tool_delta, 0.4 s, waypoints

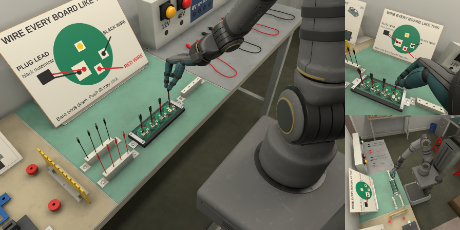R -33 511 593, -37 87 -33, -69 -2 72, 0, tips 13 33 105, 13 46 106, 6 37 55. Base. Camera 635, -3 73 68, 100 4 0

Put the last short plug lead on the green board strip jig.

R492504511t501508497i501492497m500500500 B500500500
